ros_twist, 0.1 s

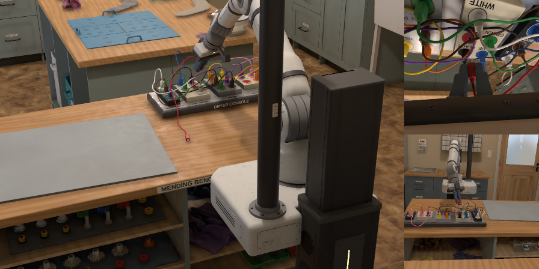R 832 -10 141, 52 21 -83, -36 93 1, 11. Base. Camera -1238 728 937, 85 -30 -44, -35 -94 -2

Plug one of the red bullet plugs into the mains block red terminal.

twist: {linear: {x: 0.022, y: -0.003, z: -0.089}, angular: {x: 0.00, y: 0.00, z: 0.00}}
gripper: {position: 0.000}
cmd_vel: {linear: {x: 0.000, y: 0.000}, angular: {z: 0.00}}
